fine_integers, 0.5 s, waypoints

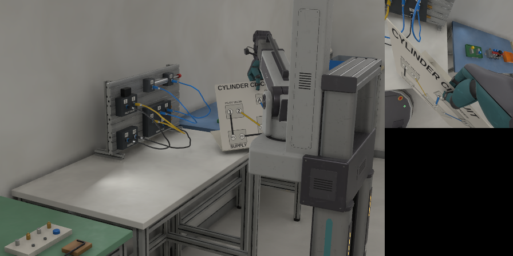R 353 -469 282, -36 28 -89, 69 -56 -46, 0, tips 15 43 122, 19 54 121, 3 53 122, -12 50 119, -27 63 107. Base. Camera -571 1953 809, 44 -85 -27, -89 -46 0
35279,-46887,28231,-24334,-11675,2889,0,1517,4260,12167,1927,5406,12074,302,5255,12226,-1178,5028,11870,-2715,6324,10726,0,0,0

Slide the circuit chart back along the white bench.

38108,-42001,28209,-22674,-15029,3708,0,1845,7464,10167,2000,3460,11201,475,4267,11673,-1216,4910,11812,-2715,6329,10726,-2,2,0
